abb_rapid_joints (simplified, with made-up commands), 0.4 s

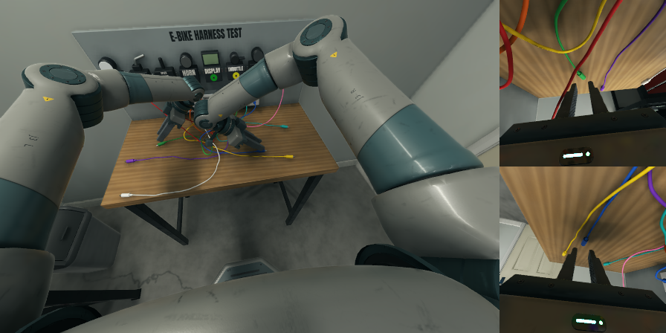R joints 100 3 -124 90 -89 101 -13, 599 -136 52, 7 -71 -71, 99 10 0, 28. L joints 94 11 -121 62 82 -102 144, 723 275 53, -6 70 -71, -100 -9 0, 28. Torso joints 690. Base. Camera 129 -12 556, 58 -10 -81, -17 -99 0
T_ROB_R: MoveAbsJ [100.3,2.5,-124.0,89.6,-88.8,100.9,-13.3], v10, fine, tool0;
T_ROB_R: g_MoveTo 28.5;
T_ROB_L: MoveAbsJ [94.0,11.3,-120.8,62.4,81.5,-102.1,144.5], v10, fine, tool0;
T_ROB_L: g_MoveTo 28.0;
Set_torso [690.3];
Set_base [0.0,0.0,0.0];

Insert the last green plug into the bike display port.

T_ROB_R: MoveAbsJ [96.5,2.0,-125.1,83.8,-88.2,100.5,-11.9], v80, fine, tool0;
T_ROB_L: MoveAbsJ [89.5,9.6,-120.2,53.1,82.3,-102.5,144.8], v100, fine, tool0;
Set_base [-0.1,0.0,0.0];
